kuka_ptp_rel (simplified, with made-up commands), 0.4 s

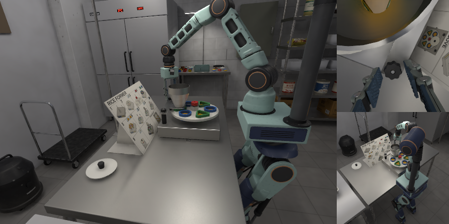R joints 32 29 9 96 -5 54 -150, 491 -220 164, 0 0 -100, 79 62 0, 44. Torso joints 398. Base. Camera 257 839 502, 22 -90 -38, -98 -21 -6

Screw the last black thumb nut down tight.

PTP_REL {A1 -0.05, A2 0.02, A3 -0.06, A4 -0.08, A5 -0.03, A6 0.10, A7 0.04}
GRIP(2.2)
